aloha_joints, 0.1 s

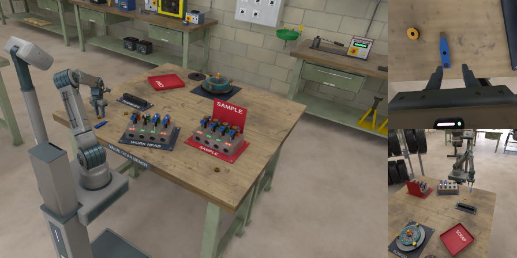R joints -73 35 -42 96 26 60 22, 437 361 1060, -1 -2 -100, 3 -100 2, 41. Torso joints 591. Base. Camera -642 -957 2050, 73 41 -55, 53 -85 6
[-1.281, 0.614, -0.726, 1.678, 0.449, 1.043, 0.380, 0.37, 0.591, 0.000, 0.000, 0.000]

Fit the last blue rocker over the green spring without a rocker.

[-1.281, 0.668, -0.690, 1.681, 0.488, 0.982, 0.403, 0.37, 0.591, 0.000, 0.000, 0.000]
